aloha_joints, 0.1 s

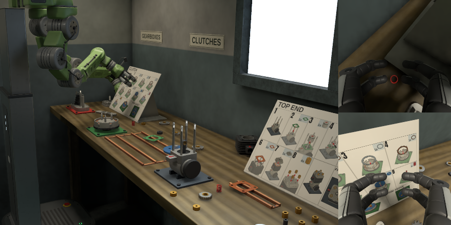R joints -41 -37 77 73 103 103 -66, 512 -59 201, 72 -30 -63, -39 -92 0, 28, tips 19 -22 131, 18 22 131, -18 22 131, -18 -22 131. L joints 22 14 40 30 68 -93 33, 630 249 20, 35 -54 -77, -84 -55 0, 28, tips 19 22 131, 18 -22 131, -18 -23 130, -18 22 131. Torso joints 729. Base. Camera -434 -2009 548, 50 83 -23, 86 -52 1
[0.385, 0.239, 0.706, 0.517, 1.188, -1.630, 0.569, 0.22, 0.019, 0.022, 0.131, 0.018, -0.022, 0.131, -0.018, -0.023, 0.130, -0.018, 0.022, 0.131, -0.708, -0.651, 1.343, 1.273, 1.803, 1.797, -1.154, 0.22, 0.019, -0.022, 0.131, 0.018, 0.022, 0.131, -0.018, 0.022, 0.131, -0.018, -0.022, 0.131, 0.729, 0.000, 0.000, 0.000]

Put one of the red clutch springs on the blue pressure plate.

[0.385, 0.238, 0.707, 0.519, 1.188, -1.631, 0.570, 0.18, 0.019, 0.018, 0.131, 0.018, -0.017, 0.131, -0.018, -0.018, 0.130, -0.018, 0.017, 0.131, -0.708, -0.651, 1.343, 1.273, 1.803, 1.797, -1.154, 0.22, 0.019, -0.023, 0.131, 0.018, 0.022, 0.131, -0.018, 0.022, 0.131, -0.018, -0.022, 0.131, 0.729, 0.000, 0.000, 0.000]
